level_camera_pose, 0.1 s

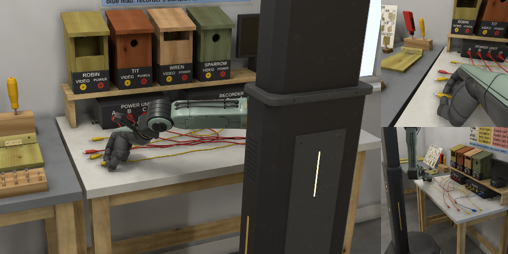R -238 630 1303, -49 86 -15, -28 0 96, 0, tips 22 41 128, 25 66 130, 8 52 88, -13 48 78. Base. Camera 630, 1 36 93, 100 -1 0
R441658576451586485472500596000t500500500i500500500m500500500r500500500 B500500500

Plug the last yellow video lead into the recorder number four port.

R442653576450586487475500597000t500507498i502492497m500500496r500500497
